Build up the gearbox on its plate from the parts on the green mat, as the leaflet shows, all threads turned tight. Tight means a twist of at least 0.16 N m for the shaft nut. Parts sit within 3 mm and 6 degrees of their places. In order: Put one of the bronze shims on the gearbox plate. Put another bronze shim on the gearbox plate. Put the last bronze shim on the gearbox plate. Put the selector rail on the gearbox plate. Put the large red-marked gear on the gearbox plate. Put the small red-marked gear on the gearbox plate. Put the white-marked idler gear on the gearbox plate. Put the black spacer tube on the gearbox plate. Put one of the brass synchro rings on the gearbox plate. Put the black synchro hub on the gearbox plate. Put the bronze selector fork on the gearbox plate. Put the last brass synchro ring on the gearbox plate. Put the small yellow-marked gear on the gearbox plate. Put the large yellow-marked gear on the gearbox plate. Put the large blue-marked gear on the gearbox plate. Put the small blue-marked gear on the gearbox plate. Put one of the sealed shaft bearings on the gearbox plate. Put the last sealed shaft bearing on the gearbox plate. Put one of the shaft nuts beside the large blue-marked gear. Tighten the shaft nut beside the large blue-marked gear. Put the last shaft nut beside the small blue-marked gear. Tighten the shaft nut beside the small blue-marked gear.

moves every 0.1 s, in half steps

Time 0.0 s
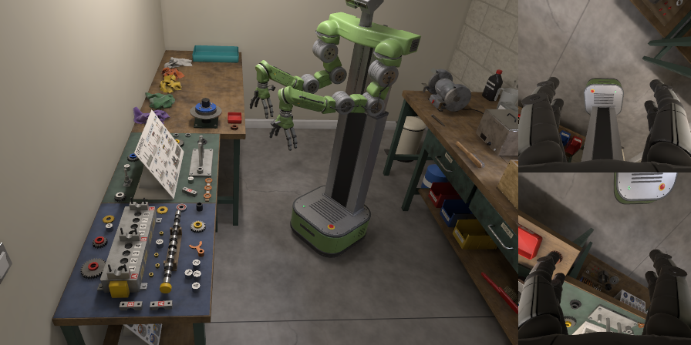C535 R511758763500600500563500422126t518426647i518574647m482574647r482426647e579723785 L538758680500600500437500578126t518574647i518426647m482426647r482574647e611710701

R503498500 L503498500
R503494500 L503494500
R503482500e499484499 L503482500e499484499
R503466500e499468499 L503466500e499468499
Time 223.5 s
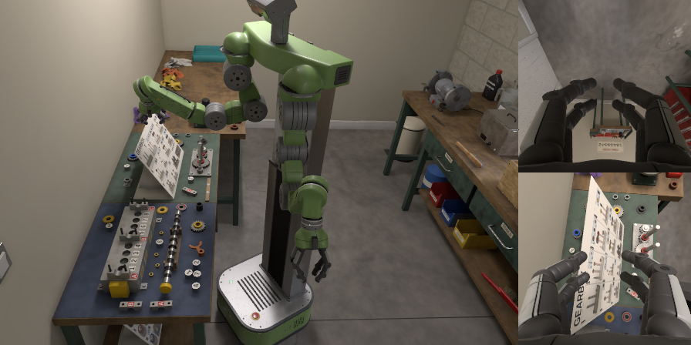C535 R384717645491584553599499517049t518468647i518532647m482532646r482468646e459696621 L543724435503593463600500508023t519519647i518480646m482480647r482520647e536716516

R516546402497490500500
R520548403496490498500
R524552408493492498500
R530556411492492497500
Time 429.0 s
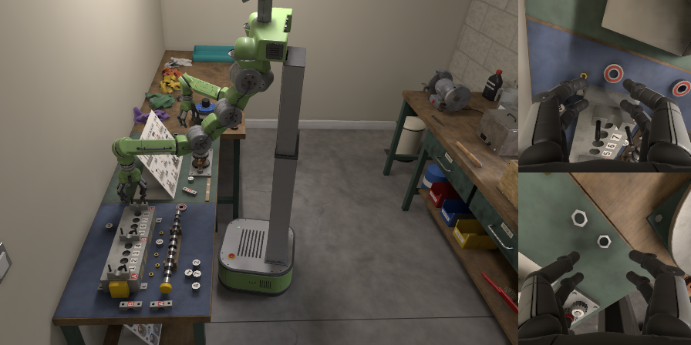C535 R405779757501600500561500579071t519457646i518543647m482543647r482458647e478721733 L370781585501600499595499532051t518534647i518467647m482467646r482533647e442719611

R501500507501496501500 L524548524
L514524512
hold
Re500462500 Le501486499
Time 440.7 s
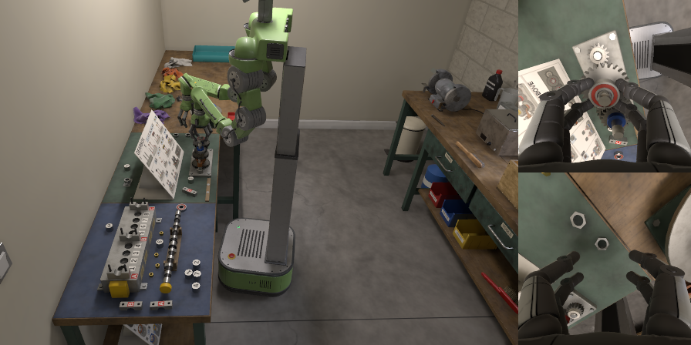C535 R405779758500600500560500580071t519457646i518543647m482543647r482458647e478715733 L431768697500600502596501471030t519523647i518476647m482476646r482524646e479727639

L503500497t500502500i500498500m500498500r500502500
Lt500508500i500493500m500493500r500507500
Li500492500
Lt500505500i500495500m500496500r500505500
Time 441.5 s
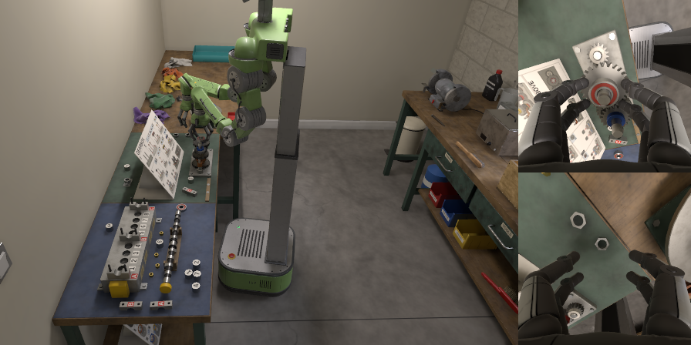C535 R405779758500600500560500580071t519457646i518543647m482543647r482458647e478715733 L431768696500600502596501471045t519531647i518469647m482469646r482531647e479727639

L501478499
L501482499
L501490499
hold
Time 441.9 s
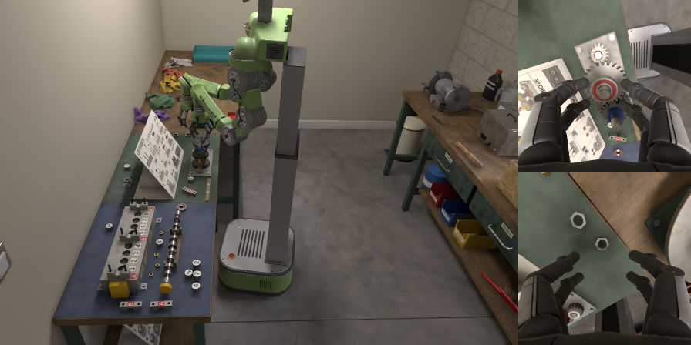C535 R405779758500600500560500580071t519457646i518543647m482543647r482458647e478715733 L431764696500600502596501471045t519531647i518469647m482469646r482531647e478726640

hold
hold
L495480488500510500500t500506500i500494500m500494500r500506500
L484460477500522500500t500509500i500491500m500491500r500509500
L467452457496540501500m500492500
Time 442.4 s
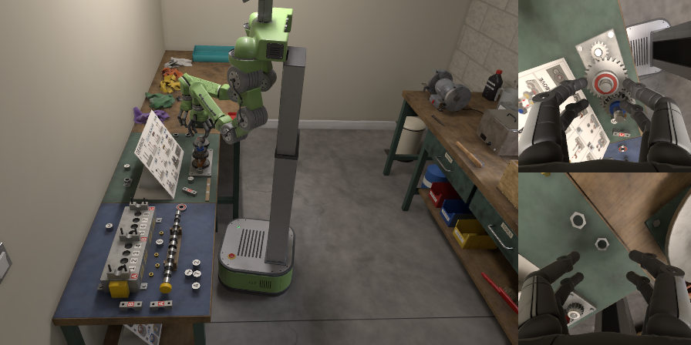C535 R405779758500600500560500580071t519457646i518543647m482543647r482458647e478715733 L429760694500600502593501463054t519535647i518465647m482465647r482535647e478723639

L453452440494556503500
L445454431494564503500
L443458428496566504500
L441458426494568505500
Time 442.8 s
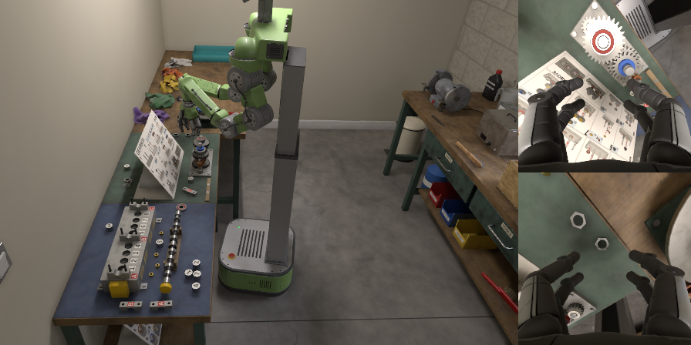C535 R405779758500600500560500580071t519457646i518543647m482543647r482458647e478715733 L417750681498600499568501427062t519539647i518461647m482461646r482539647e476714637

L440456425495568507500
L440454425495568507500
L440452422495568507500
L442452421497566508500
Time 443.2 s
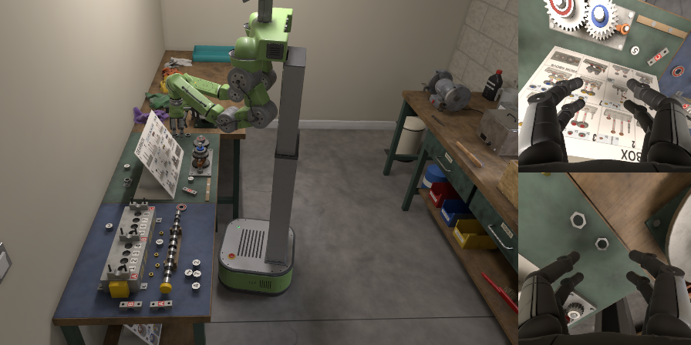C535 R405779758500600500560500580071t519457646i518543647m482543647r482458647e478715733 L403741665493600499524501403063t519539647i518461647m482461646r482539647e473705635

L445456418500566508500e478478485
L453462416500568508500e477490483
L462468413498568507500e478494482
L473478411500568506500e483496478
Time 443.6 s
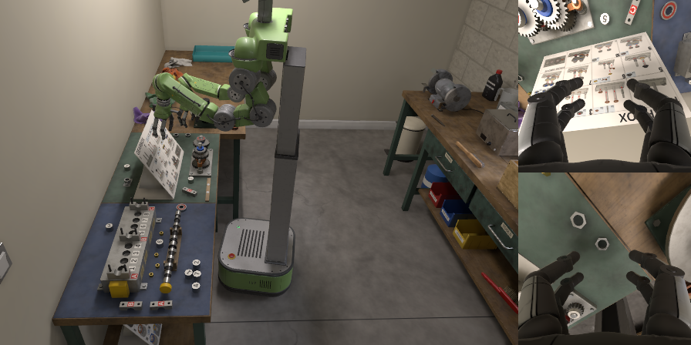C535 R405779758500600500560500580071t519457646i518543647m482543647r482458647e478716733 L392732647489599504474501403063t519539647i518461647m482461646r482539646e469702631

L483488410501568507500e490498474
L494502411501568507500e497502473
L504512410503568506500e498504474
L513522410504568504500e500504473
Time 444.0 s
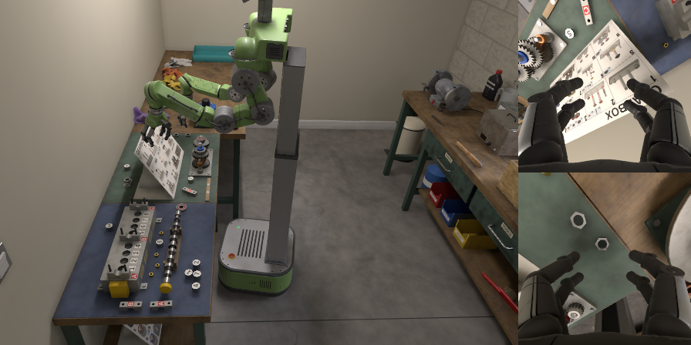C535 R405779758500600500560500580071t519457646i518543647m482543647r482458647e478716733 L390732627489599513431501428063t519539647i518461647m482461646r482539646e467702625

L520530412504566504500e500504473
L527540414504566504500e501506475
R501500499 L532550417504568504500e503506476
L542560424506566503500
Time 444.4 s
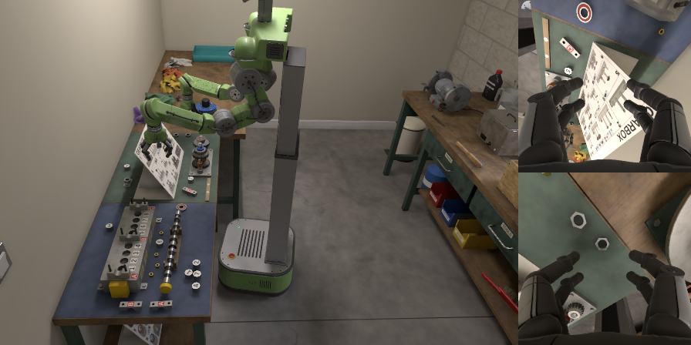C535 R405779758500600500560500580071t519457646i518543647m482543647r482458647e478715733 L395741609494598521405501470063t519539647i518461647m482461646r482539646e468703620

L548570434506562503500
L553580449507556502500
L554586464506550500500
L555590477507542499500
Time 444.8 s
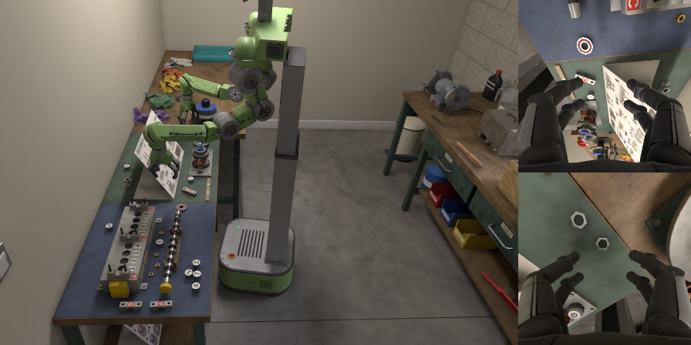C535 R405779758500600500560500580071t519457646i518543647m482543647r482458647e478715733 L406758597504596528401500512063t519539647i518461647m482461646r482539646e470705617

L556594490507536499500
L555594498507530499500
L554588503506524497500
L541572503503514500500
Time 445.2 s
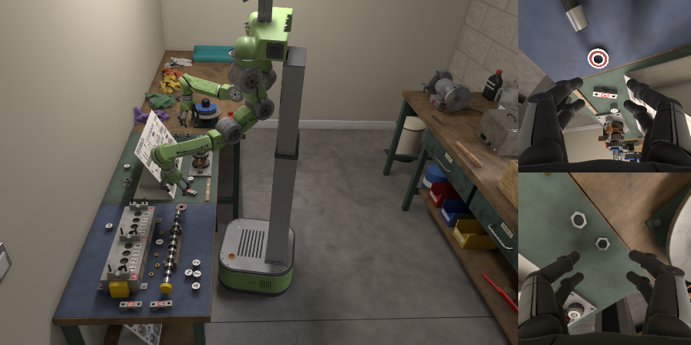C535 R405779758500600500560500580071t519457646i518543647m482543647r482458647e478715733 L417778596512594532406501535063t519539647i518461647m482461646r482539646e474711618

L525556501500506500500
L513530502
hold
hold
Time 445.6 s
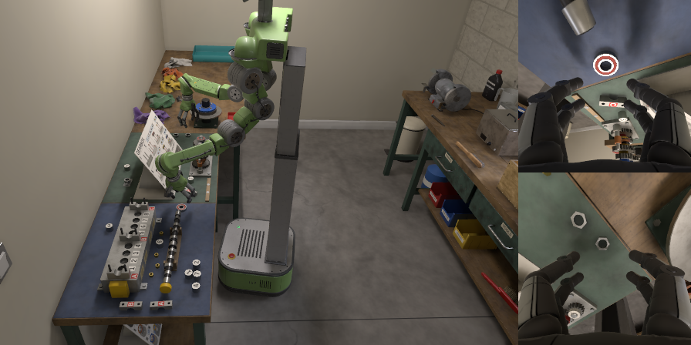C535 R405779758500600500560500580071t519457646i518543647m482543647r482458647e478715733 L421786596513594532407501537063t519539647i518461647m482461646r482539646e476714618

hold
hold
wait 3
L501516501
L501534501
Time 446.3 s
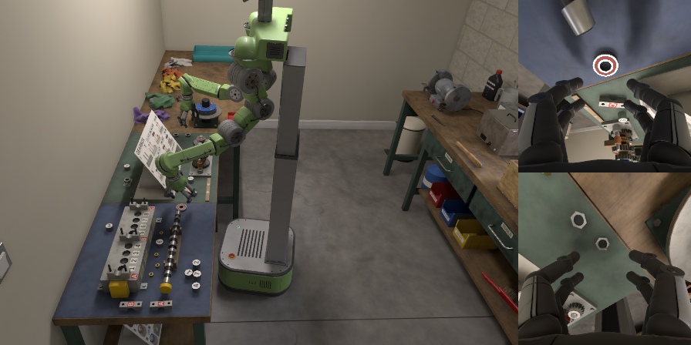C535 R405779758500600500560500580071t519457646i518543647m482543647r482458647e478715733 L421787596513594531407501537063t519539647i518461647m482461646r482539646e476714618

L503544500501498501500
L501546499
L503540500
L503526500
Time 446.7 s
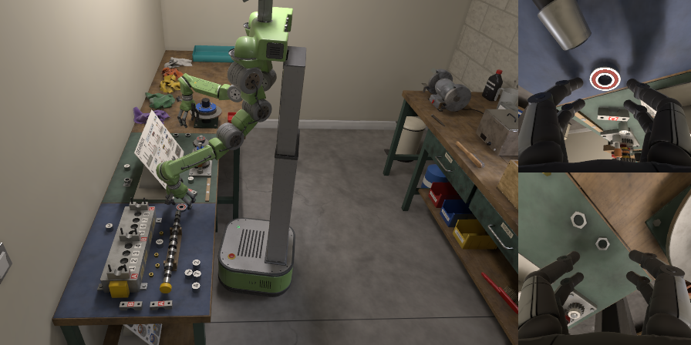C535 R405779758500600500560500580071t519457646i518543647m482543647r482458647e478715733 L421797596513594532407500537063t519539647i518461647m482461646r482539646e474718618

L501512501
hold
L503500500
hold
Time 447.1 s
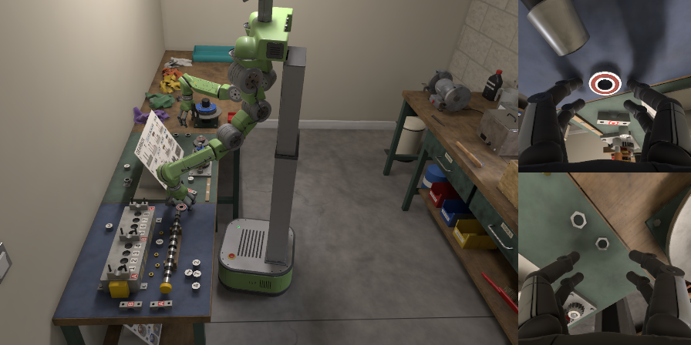C535 R405779758500600500560500580071t519457646i518543647m482543647r482458647e478715733 L421798596513594532407500537063t519539647i518461647m482461646r482539646e474718617

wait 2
Lt500494500i500506500m500506500r500494500
Lt500489500i500511500m500511500r500489500
Lt500488500i500512500m500512500r500488500
Lt500488500i500512500m500512500r500488500
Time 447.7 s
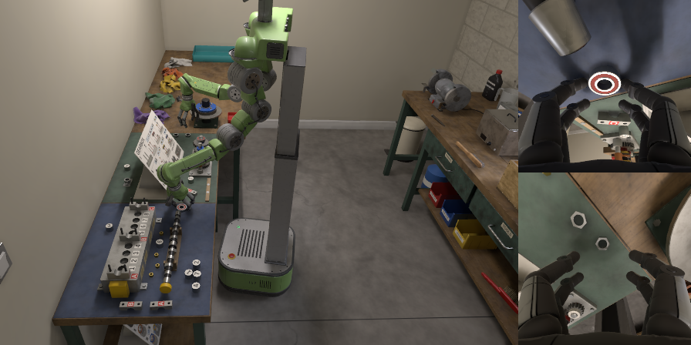C535 R405779758500600500560500580071t519457646i518543647m482543647r482458647e478715733 L421798596513594532407500537045t519529647i518469647m482471647r482529647e474718618

Lt500501500i500512500m500510500r500489500
Lt500496498i500508498m500505498r500495498
Lt500491496i500516495m500510496r500490496
Lt500483495i500518494m500514494r500487494
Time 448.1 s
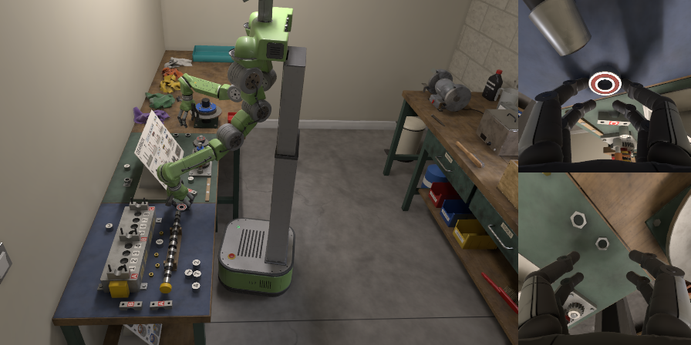C535 R405779758500600500560500580071t519457646i518543647m482543647r482458647e478715733 L421798596513594532407500537042t519529646i518471646m482481644r482519644e474718618

Lt500487497i500515496m500508497r500492497
Lt500489498i500513497m500501500r500499500
L500498500t500489497i500516496m500499501r500501501
L500496500t500493499i500510498m500493503r500506503
